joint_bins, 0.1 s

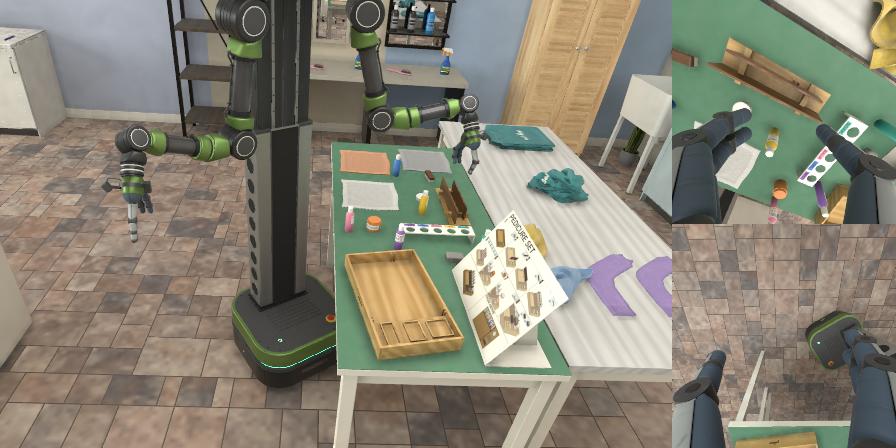R joints 80 0 111 31 -85 132, 208 -620 1074, 0 0 -100, -88 47 0, 126, tips 0 -75 146, 12 74 147, -12 74 147. L joints 63 8 96 36 -92 112, 335 597 1041, -5 1 -100, 98 -18 -5, 71, tips 0 45 146, 12 -43 147, -12 -43 147. Torso joints 841. Base. Camera 1439 -828 1866, -67 49 -56, 56 83 7

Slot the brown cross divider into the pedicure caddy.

128 128 128 128 128 128 255 128 128 128 128 128 128 128 128 128 128 131 120 129 123 115 101 128 125 128 128 131 128 128 131 128 128 128 128 128
